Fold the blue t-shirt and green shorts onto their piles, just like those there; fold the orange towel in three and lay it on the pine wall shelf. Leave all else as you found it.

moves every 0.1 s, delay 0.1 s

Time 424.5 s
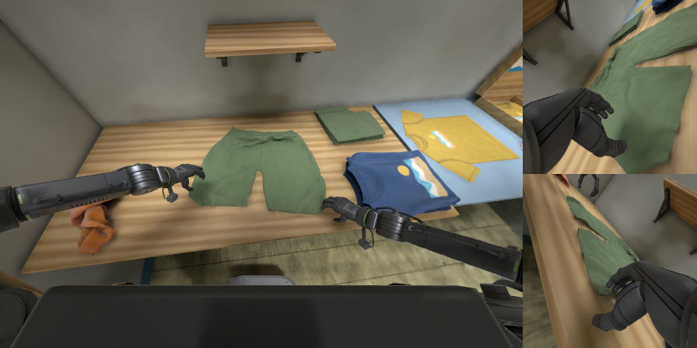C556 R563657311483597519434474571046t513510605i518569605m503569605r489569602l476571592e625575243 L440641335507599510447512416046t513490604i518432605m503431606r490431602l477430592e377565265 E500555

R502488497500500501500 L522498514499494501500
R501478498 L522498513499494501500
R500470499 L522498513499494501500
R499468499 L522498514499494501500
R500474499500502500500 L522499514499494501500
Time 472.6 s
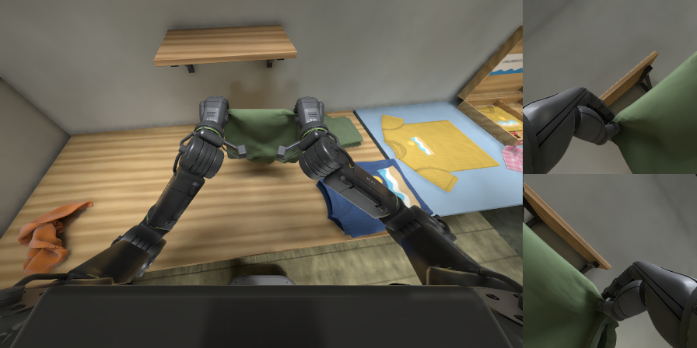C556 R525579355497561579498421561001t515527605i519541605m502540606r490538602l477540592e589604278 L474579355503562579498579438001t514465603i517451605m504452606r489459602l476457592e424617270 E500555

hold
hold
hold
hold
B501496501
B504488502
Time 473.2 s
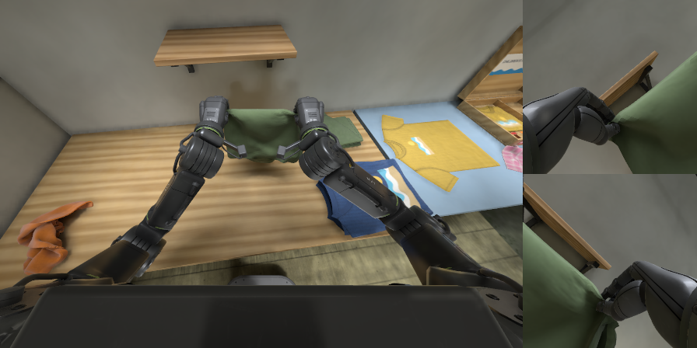C556 R525579355497561579498421561001t515527605i519541605m502540606r490538602l477540592e589604278 L474579355503562579498579438001t514465603i517451605m504452606r489459602l476457592e424617270 E500555

B507478504
B510470505
B513462507
B516455508
B518448509
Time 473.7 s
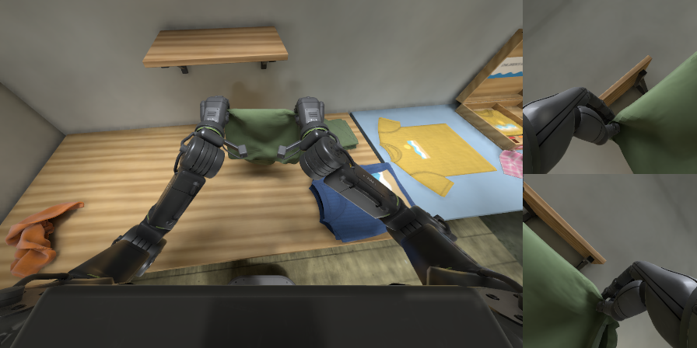C556 R526579355497561579498421561001t515527605i519541605m502540606r490538602l477540592e590604278 L475579355503562579498579438001t514465603i517451605m504452606r489459602l476457592e425617271 E500555

B519443510
B521439511
B522436511
B523433512
B523432512
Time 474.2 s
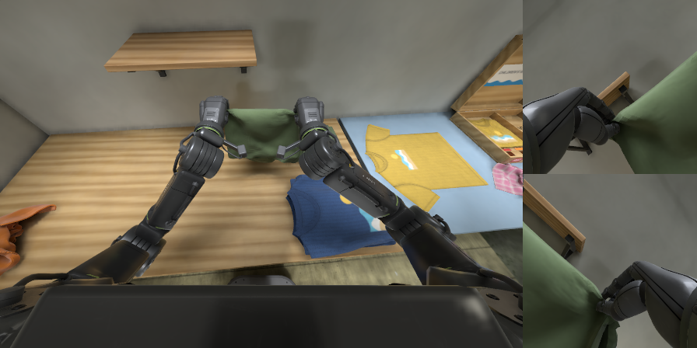C556 R525579355497561579498421561001t515527605i519541605m502540606r490538602l477540592e590605278 L474579355503562579498579438001t514465603i517451605m504452606r489459602l476457592e424617271 E500555

B523433512
B522435511
R499498498500500500500 B521437511
L498499498 B520441511
B519446510
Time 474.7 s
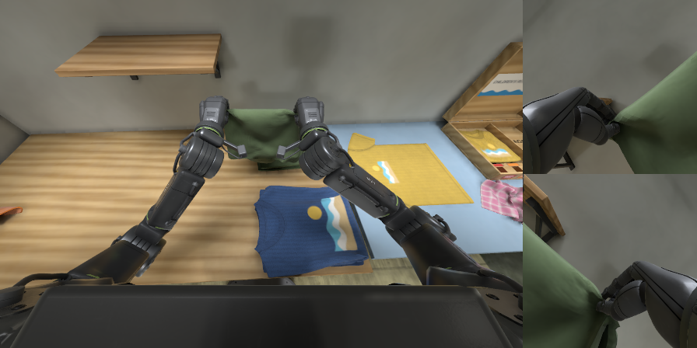C556 R525579355497561579498421561001t516527605i519541605m502540606r490538602l477540592e589604278 L474579355503562579498579438001t514465603i517451605m504452606r489459602l476457592e424617270 E500555

B516452508
B514459507
B511467506
B509475505
R497499498 B505484503
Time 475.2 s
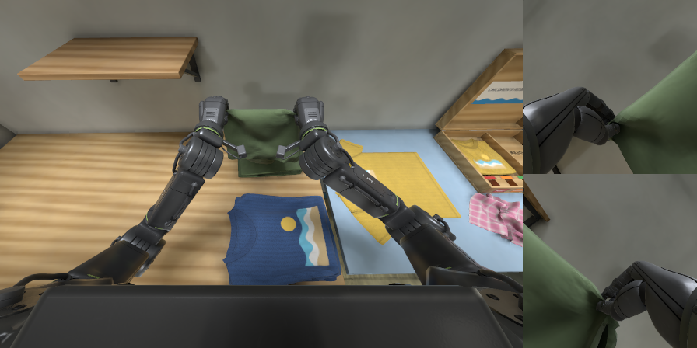C556 R525579355497561579498421561001t516527605i519541605m502540606r490538602l477540592e588604278 L474579355503562579498579438001t514465603i517451605m504452606r489459602l476457592e423617270 E500555

Re502497501 B502492501
hold
hold
hold
hold
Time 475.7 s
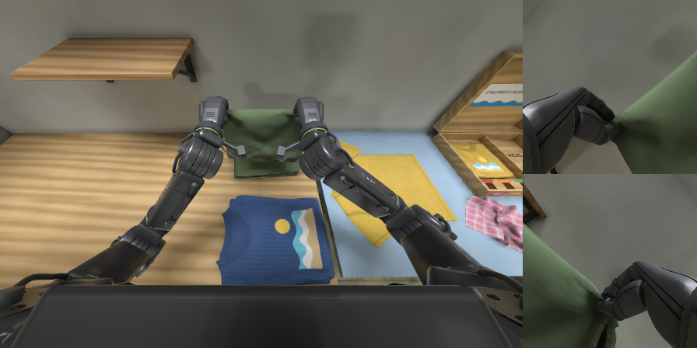C556 R525579355497561579498421561001t516527605i519541605m502540606r490538602l477540592e590604278 L474579355503562579498579438001t514465603i517451605m504452606r489459602l476457592e424617270 E500555

hold
hold
hold
hold
hold
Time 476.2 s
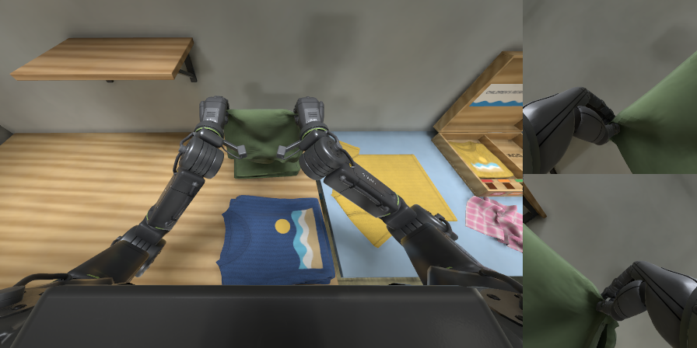C556 R525579355497561579498421561001t516527605i519541605m502540606r490538602l477540592e590604278 L474579355503562579498579438001t514465603i517451605m504452606r489459602l476457592e424617270 E500555

hold
hold
hold
hold
hold
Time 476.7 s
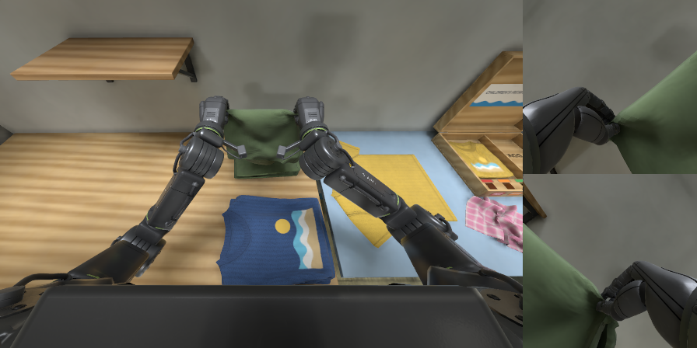C556 R525579355497561579498421561001t516527605i519541605m502540606r490538602l477540592e590604278 L474579355503562579498579438001t514465603i517451605m504452606r489459602l476457592e424617270 E500555

hold
hold
hold
hold
R499500505 L499500505
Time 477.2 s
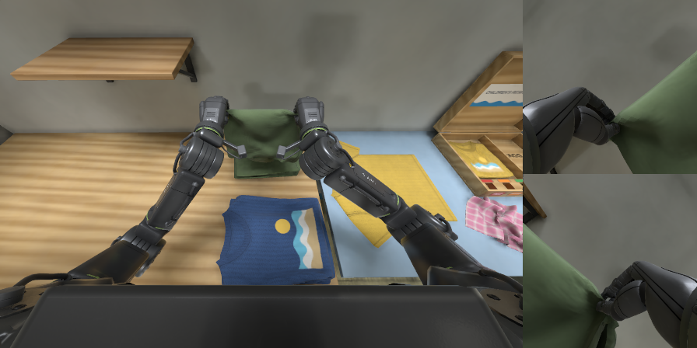C556 R525579355497561579498421561001t516527605i519541605m502540606r490538602l477540592e590604278 L474579355503562579498579438001t514465603i517451605m504452606r489459602l476457592e424617270 E500555

R499500513 L499500512
R498500520 L498500519
R498500523501500500500 L498500523501500500500
R498500525 L498501525
R498501526501499500500 L497501526
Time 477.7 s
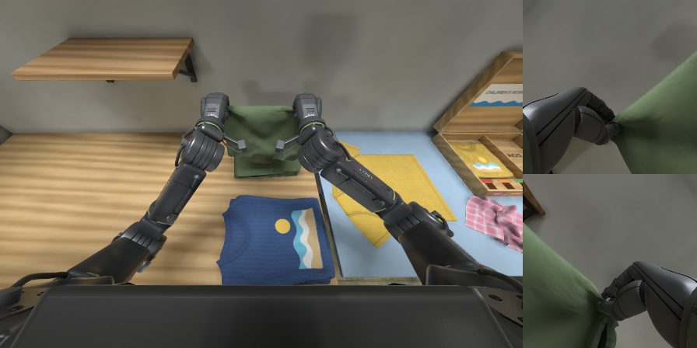C556 R525580361497561579498421561001t516527605i519541605m502540606r490538602l477540592e588603280 L474580361503562579498579438001t514465603i517451605m504452606r489459602l476457592e425616273 E500555

R498501529 L497500528501499500500
R497501531501499500500e491493513 L497500530
R497501532e490492514 L497501531502499500500
R497500533502500500500e489492515 L497501532
R497501534 L497501533
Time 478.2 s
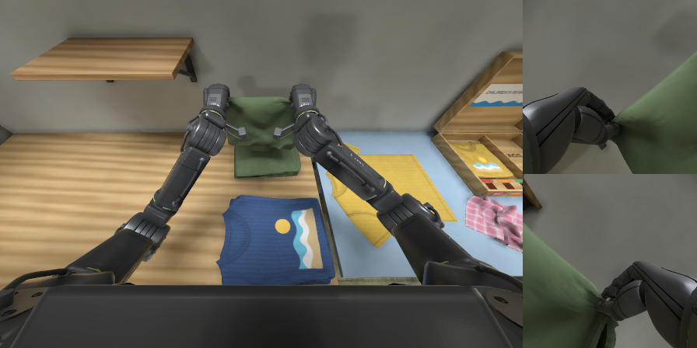C556 R524581372497561579497421561001t516527605i519541605m502540606r490538602l477540592e584601285 L473580372502561579498579439001t514465603i517451605m504452606r489459602l476457592e427613278 E500555

R497501535 L497501534
R498501536501499500500 L497501535501500499500e507487518
R498501536 L497501535502499499500e508486518
R497500535501499500500 L497500534e509485518
R497500534 L497501533e511486518
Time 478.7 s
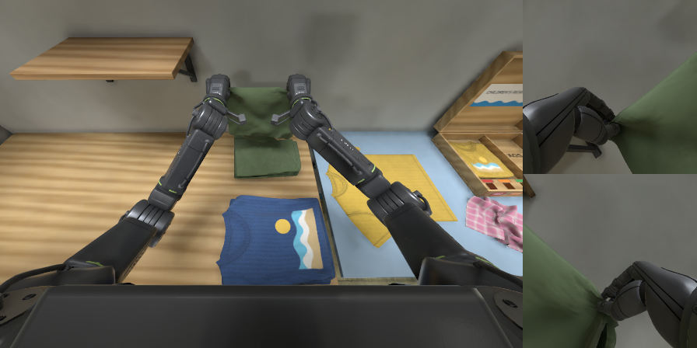C556 R522582389496560580497420559001t516527605i519541605m502540606r490538602l477540592e579598291 L471581388502560580499580440001t514465603i517451605m504452606r489459602l476457592e430608285 E500555

R497500533502499500500 L497501532
R497500533 L497501531501500500500
R498501531 L497500530
R498500529 L498500528502500500500
R498500527501500500500 L498500526
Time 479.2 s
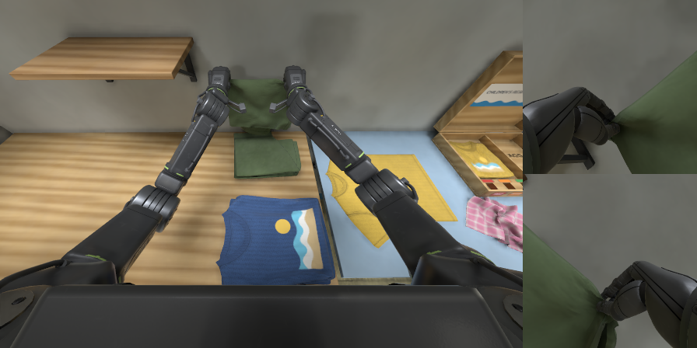C556 R521582404496559581496419558001t516527605i519541605m502540606r490538602l477540592e571594297 L470582402501559581499581441001t514465603i517451605m504452606r489459602l476457592e434602292 E500555

R498500525 L498500524
R498500522 L498499522501499500500
R498500519501500500500 L498499519
R499499512 L499500512
hold
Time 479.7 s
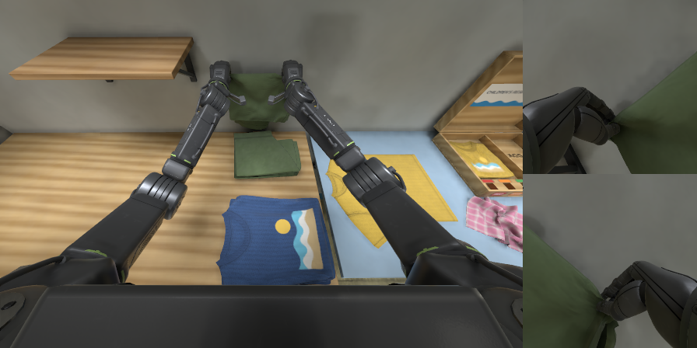C556 R520583415496558581496418558001t516527605i519541605m502540606r490538602l477540592e562589301 L469583413501558582500582442001t514465603i517451605m504452606r489459602l476457592e440597297 E500555

hold
hold
R500498498
hold
hold
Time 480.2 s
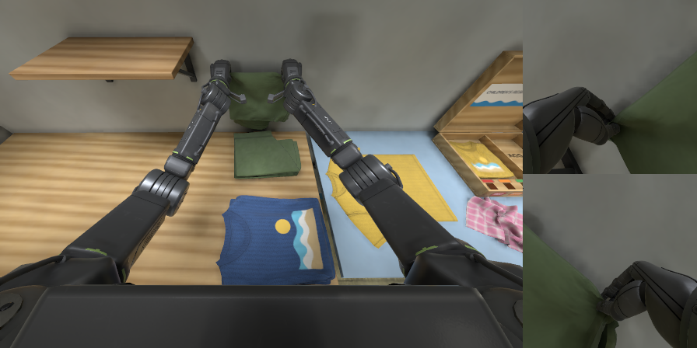C556 R520583416496558582496418557001t516527605i519541605m502540606r490538602l477540592e561588302 L469583415501557582500582443001t514465603i517451605m504452606r489459602l476457592e441596298 E500555

hold
R501497498 L499497498
hold
hold
hold
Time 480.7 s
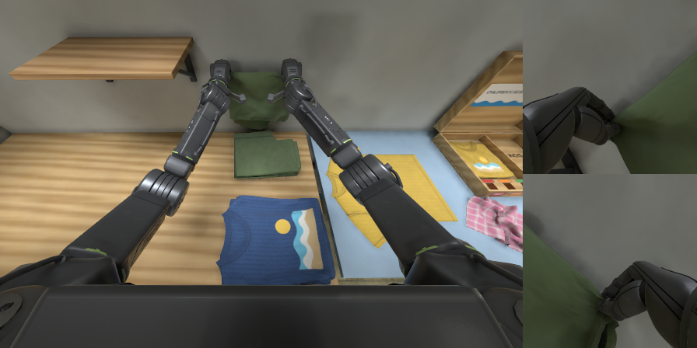C556 R520583417496558582496418558001t516527605i519541605m502540606r490538602l477540592e561588302 L469583415501557582500582443001t514465603i517451605m504452606r489459602l476457592e441595298 E500555

L500498498
hold
hold
hold
hold
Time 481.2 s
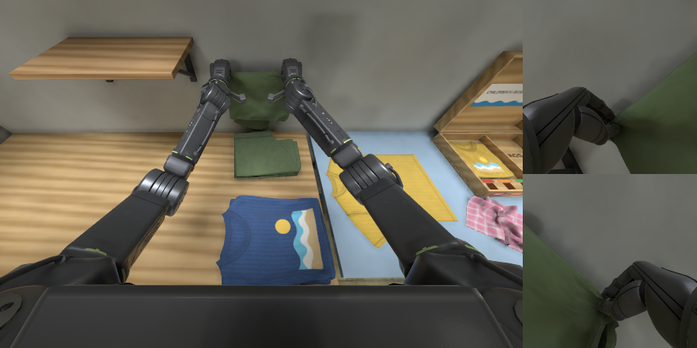C556 R520583417496558582496418558001t516527605i519541605m502540606r490538602l477540592e561588302 L469583415501557582500582443001t514465603i517451605m504452606r489459602l476457592e441595298 E500555

hold
hold
hold
hold
hold
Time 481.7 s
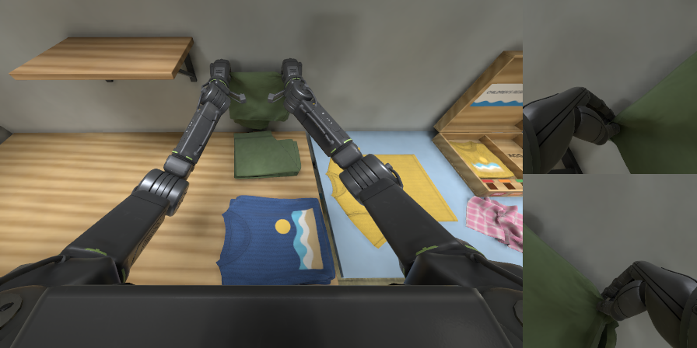C556 R520583417496558582496418558001t516527605i519541605m502540606r490538602l477540592e561588302 L469583415501557582500582443001t514465603i517451605m504452606r489459602l476457592e441595298 E500555

hold
R501501498 L500501498
R501503497 L500503497
R501506497500499500500 L500506497
R500507497e500499500 L500507496
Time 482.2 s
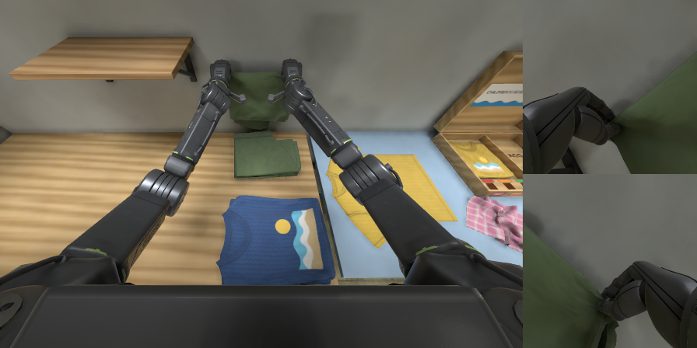C556 R520583417496558582496418558001t516527605i519541605m502540606r490538602l477540592e561588302 L469583415501557582500582443001t514465603i517451605m504452606r489459602l476457592e441596298 E500555

R500509496499499500500 L500509496499499500500
R501510496 L500510495
R501512495499500500500 L500512494499499500500
R501513493499500500500 L501513492499499500500
R501513490498499500500 L501514489498499500500
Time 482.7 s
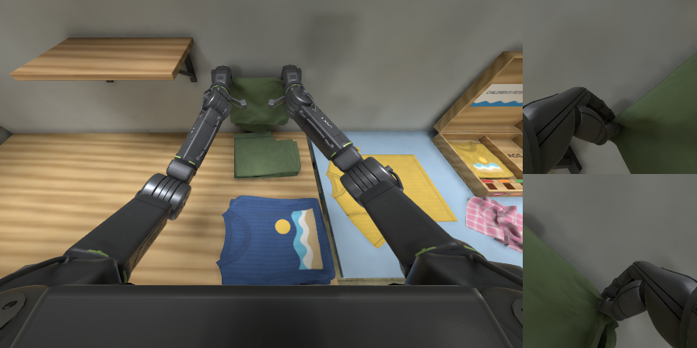C556 R521588416495558581496419558001t516527605i519541605m502540606r490538602l477540592e562589301 L469588414500558581500581442001t514465603i517451605m504452606r489459602l476457592e442598296 E500555

R502513487497499500500 L502513486497499500500
R503514484497499500500 L502514482497499500500
R503516481496499500500 L503515479496499500500e493513489
R503517480496499500500 L503517477496499500500e492514488
R503518479495498499500 L503518477495499500500e493513488
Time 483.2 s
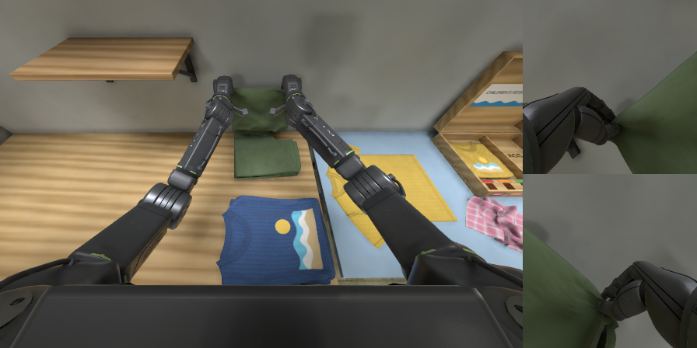C556 R521594411494562579495421561001t516527605i519541605m502540606r490538602l477540592e565594298 L470595408499562579501579438001t514465603i517451605m504452606r489459602l476457592e441603292 E500555

R503519479495498499500 L503520476495499500500e491511488
R503520478495498499500 L503521476495499500500e488509488
R503521478495499500500 L503521476495499500500e489509488
R503520479495499500500 L502521477495499500500
R503519481495499500500 L502518479495499499500
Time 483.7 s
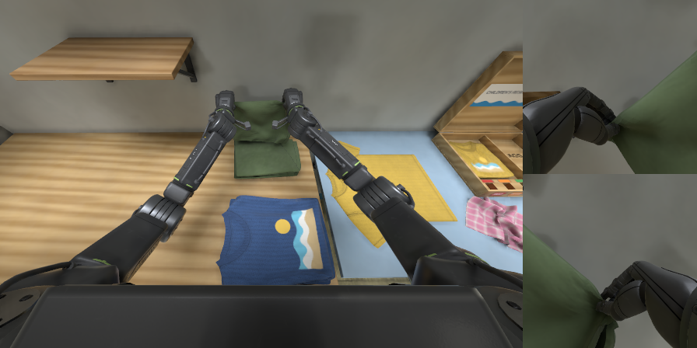C556 R522603402493567574493426567001t516527605i519541605m502540606r490538602l477540592e572598293 L471603399497567574502574433001t514465603i517451605m504452606r489459602l476457592e436608286 E500555

R502516483 L502516481496499500500
R502511488 L501510487
L501505493
R500501497499500500500 L500501497t502478489
hold
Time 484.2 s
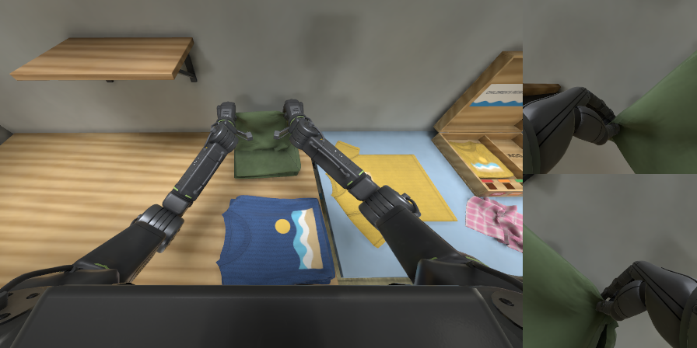C556 R523610397492570571492429570001t516527605i519541605m502540606r490538602l477540592e575601290 L472609393497571571503571430001t514465603i517451605m504452606r489459602l476457592e435612282 E500555

hold
hold
hold
hold
hold
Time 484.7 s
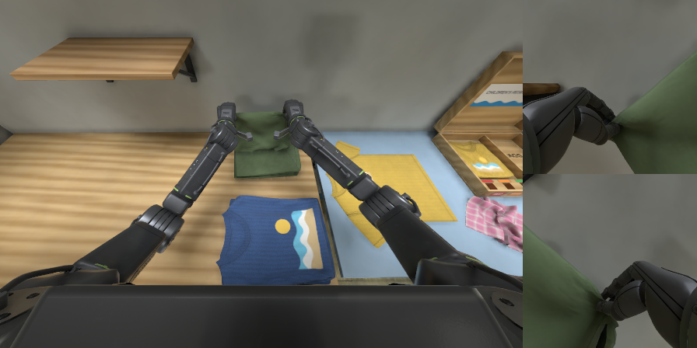C556 R523610396492571570492429571001t516527605i519541605m502540606r490538602l477540592e575601290 L472610392497571571503571429001t514465603i517451605m504452606r489459602l476457592e435612282 E500555

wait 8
R500498499 L500498499
R499494502502500500500 L499494503501500499500
R499489506503500500500 L498489507503500500500
R498484510504501500500 L498484512504501500500
R498481513505501500500 L498481514506501500500
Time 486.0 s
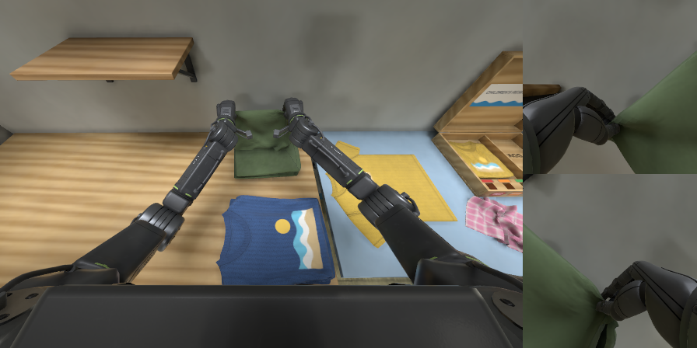C556 R523608398492569571492428569001t516527605i519541605m502540606r490538602l477540592e575601290 L472608394497570572503572431001t514465603i517451605m504452606r489459602l476457592e435612283 E500555

R498478515507501500500 L497478516507501500500
R497477516507501501500 L497477517507501500500
R497476516508501501500e485491511 L497476519508502500500
R497476517508502501500e484490512 L497476520508502500500
R497477517508502500500 L497477521508502500500
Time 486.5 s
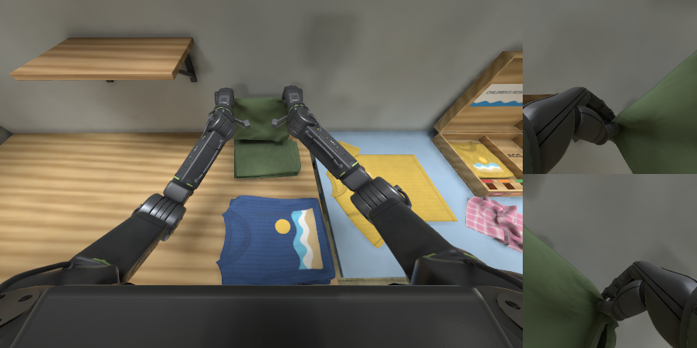C556 R522599405493563578494422562001t516527605i519541605m502540606r490538602l477540592e570599294 L471599402498562578501578438001t514465603i517451605m504452606r489459602l476457592e437608287 E500555

R498478517508502500500 L497478520508501500500
R498479517507502500500 L497480520507502500500i500516494
R498481516507502501500 L498480519507502500500
R498482515506501501500 L497482517506502500500
R498484513506501501500 L497484516506501500500m500510495l500501500
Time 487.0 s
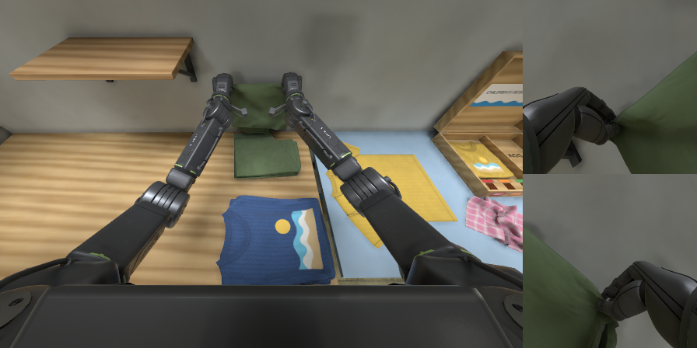C556 R521591413495554584496416554001t516527605i519541605m502540606r490538602l477540592e563595298 L470590411500554584500584446001t514465603i517451606m504452606r489459602l476457592e440602293 E500555

R498485512505501500500 L498485514505501500500
R499488510505502500500 L499488513505501500500
R499490508504502500500 L499489510504501500500
R500492506504501500500 L499492508504501500500e510490507
R500494503 Le507492505
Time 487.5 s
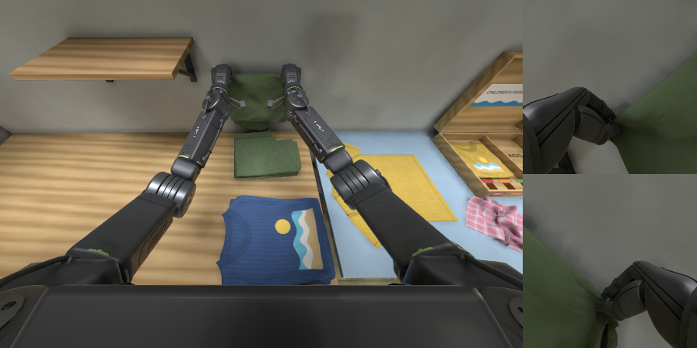C556 R520586419496549587498413549001t516527605i519541605m502540606r490538602l477540592e556591301 L469586418502548587499588452001t514465603i517451606m504452606r489459602l476458592e445597297 E500555

hold
hold
hold
hold
hold
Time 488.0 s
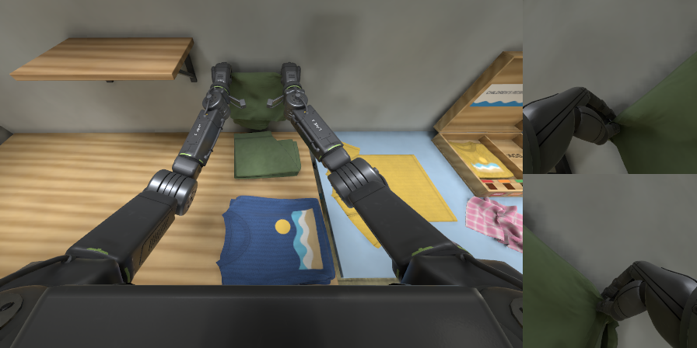C556 R520585420496547588497412547001t516527605i519541605m502540606r490538602l477540592e554590301 L469585419502547588499588453001t514465603i517451606m504452606r489459602l476458592e446596298 E500555

hold
R501498496
hold
hold
hold
hold
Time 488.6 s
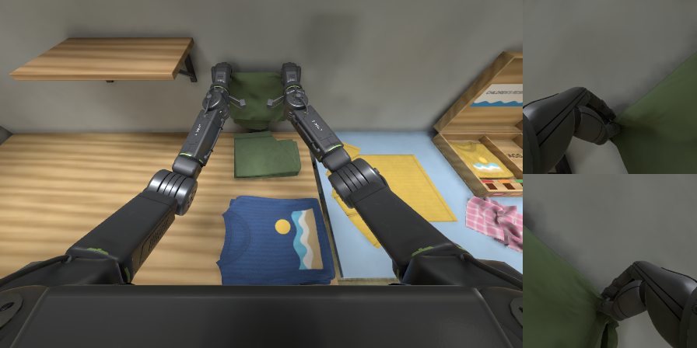C556 R520585420496547588497412547001t516527605i519541605m502540606r490538602l477540592e554590301 L469585419502547588499588453001t514465603i517451606m504452606r489459602l476458592e446596298 E500555

hold
hold
R500500497 L500499496
R500502497 L500502496
R500505497499500500500 L499505496499500500500
R500508497 L499508496
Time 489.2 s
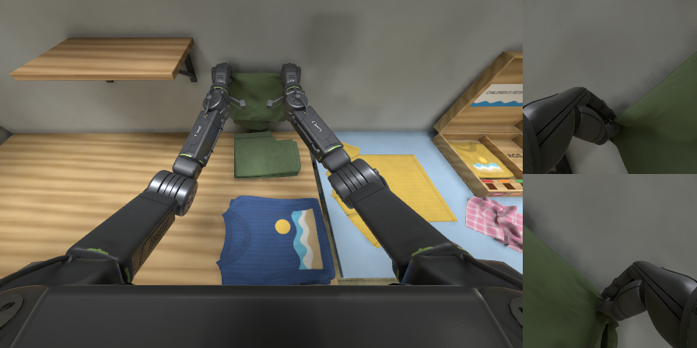C556 R520586420496547588497412547001t516527605i519541605m502540606r490538602l477540592e554590301 L469586419502547588499588453001t514465603i517451606m504452606r489459602l476458592e446596298 E500555

R501511496 L499511496
R501514495499500500500 L500513495499500500500
R501517493498500500500 L501516493498500500500
R501520491 L501519490498499500500
R502522490498499500500 L501522487497499500500
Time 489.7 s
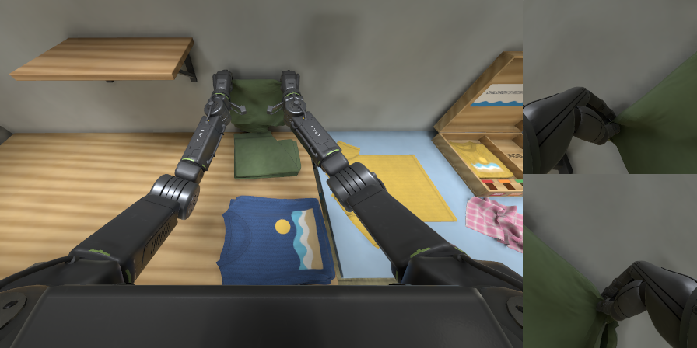C556 R520592419496549587498413549001t516527605i519541605m502540606r490538602l477540592e554592300 L469592418502549587499587451001t514465603i517451606m504452606r489459602l476458592e447598296 E500555

R502524488497499500500 L501523486497498500500
R502523488497498500500 L502523485497498500500
R502522488496498500500 L502522485497498500500
R502519488 L502519486497499500500
R502517489497499500500 L502517487497499500500
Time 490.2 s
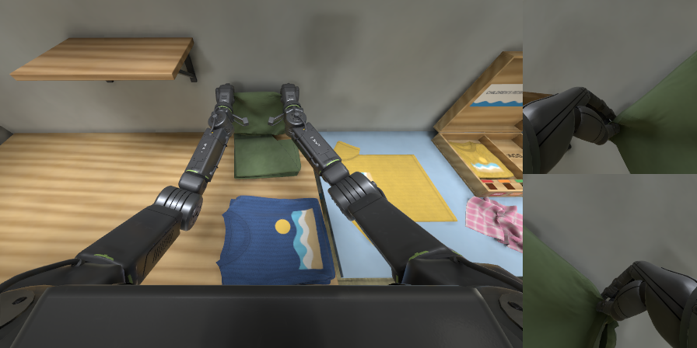C556 R521602415494553585497415553001t516527605i519541605m502540606r490538602l477540592e556598297 L470602413500553585500585447001t514465603i517451606m504452606r489459602l476458592e448604292 E500555

R502514490497499499500 L501514488497499500500
R502512491 L501512489
R501507493 L500507492
L500503495499500500500
hold
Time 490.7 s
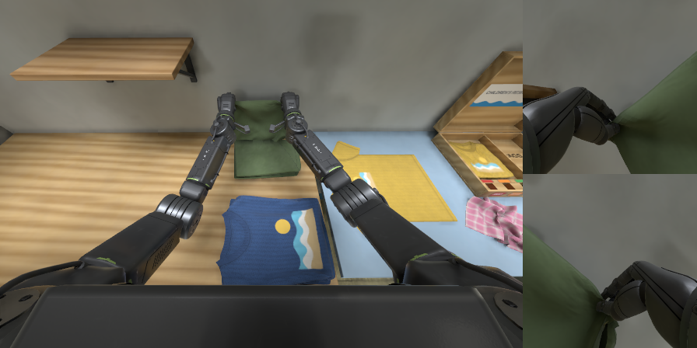C556 R522608412494556583495417555001t516527605i519541605m502540606r490538602l477540592e558601294 L470608409499556583500583444001t514465603i517451606m504452606r489459602l476458592e448608288 E500555

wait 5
L500498499
hold
hold
L500499499
hold
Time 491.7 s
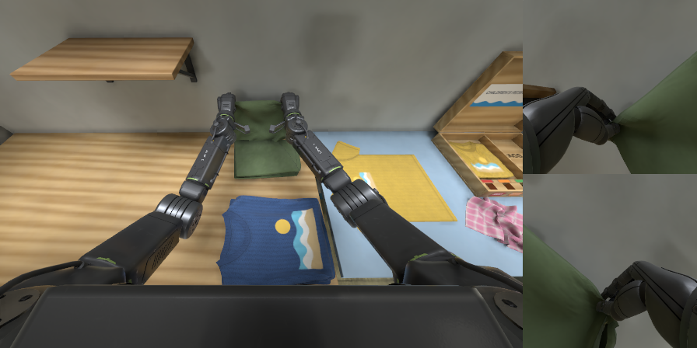C556 R522608412494556583495417556001t516527605i519541605m502540606r490538602l477540592e558601294 L470608409499556583500583444001t514465603i517451606m504452606r489459602l476458592e448608288 E500555

hold
hold
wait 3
R500500497499500500500 L500499497
R501501496 L500501496
R501503494 L500503494499500500500
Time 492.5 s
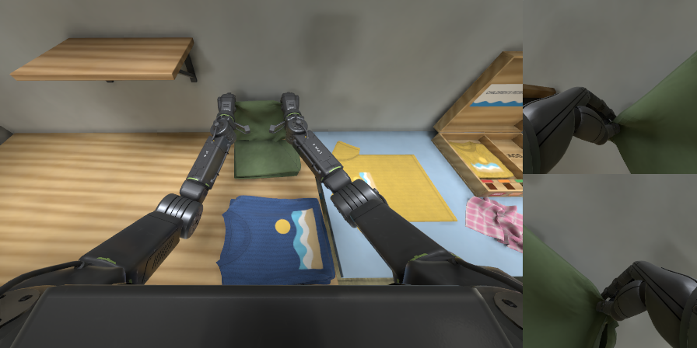C556 R522609411494556582495417556001t516527605i519541605m502540606r490538602l477540592e558601294 L470609409499556583500583444001t514465603i517451606m504452606r489459602l476458592e448608288 E500555

R501504493499500500500e506501499 L500504492
R501504490499499500500e508503497 L500504489499499500500
R502503488498499500500 L501504487498499500500
R503503484497499500500 L502503482497499500500
R503503480496499500500 L503503478496499500500e487509490
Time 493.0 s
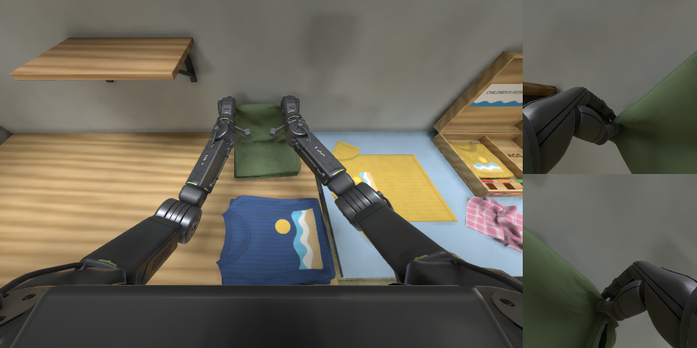C556 R522611408493558581495418558001t516527605i519541605m502540606r490538602l477540592e561603292 L471611406498558582501582442001t514465603i517451606m504452606r489459602l476458592e447610286 E500555

R503503477495499500500 L503504475495499500500
R503504476495499499500 L503504474495499500500
R503506475494498499500 L503506473494499499500e485508488
R503507476494498499500 L504507473494499499500e481505491
R503508476493498499500 L503509474493499500500e478502493
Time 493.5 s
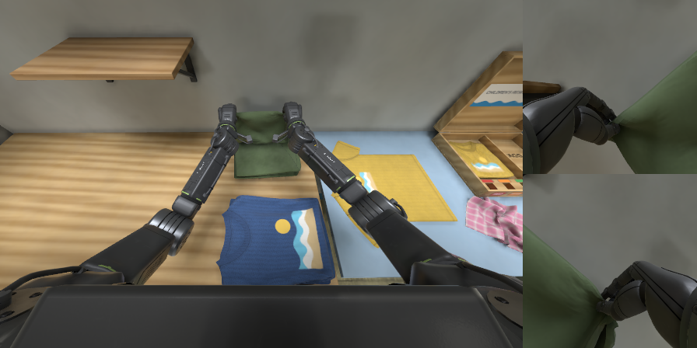C556 R523613399492564577494423563001t516527605i519541605m502540606r490538602l477540592e569605288 L472613396497564577502577436001t514465603i517451606m504452606r489459602l476458592e441614280 E500555

R502510476494499499500 L503510474494499500500e480501493
R502511477494499499500 L503512475494499500500e485503491
R503512478495499500500 L503512476495499500500
R503512479496499500500 L503512478495499500500
R503511482496499500500 L503511481
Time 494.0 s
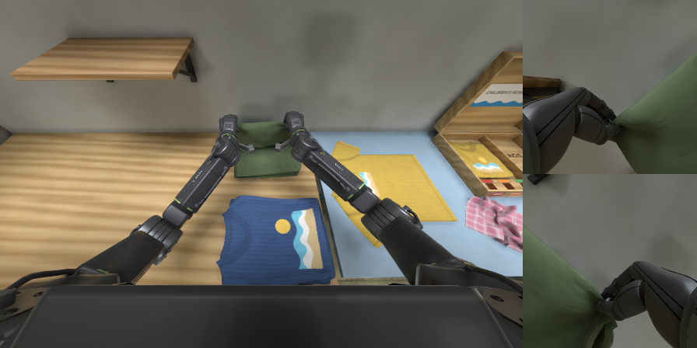C556 R525618390492570571492429570001t516527605i519541605m502539606r490538602l477540592e577606284 L473618386496570571504572430001t514465603i517451606m504452606r489459602l476458592e434616276 E500555

R502508488 L502507487
L501504493499500500500
hold
hold
hold
hold
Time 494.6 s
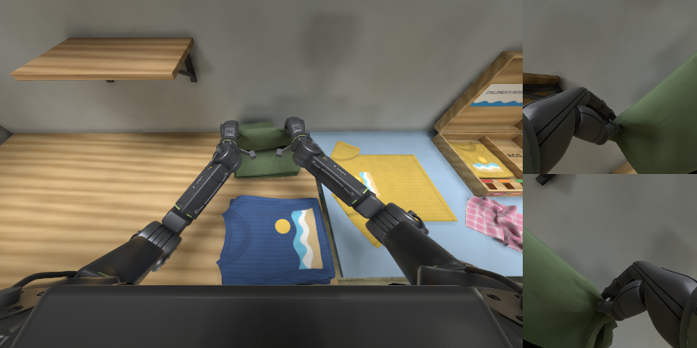C556 R525621386491572569491431572001t516527605i519541605m502539606r490538602l477540592e580608281 L474621382496572569504570428001t514465603i517451606m504452606r489459602l476458592e433618273 E500555

R500498498
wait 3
R500502496 L500502496499500500500
R501505493499500499500 L501505492498500499500
R501508489497499499500 L501509489497499499500
R502510487 L502510486497499500500
R502512485496499500500 L502512484497499500500
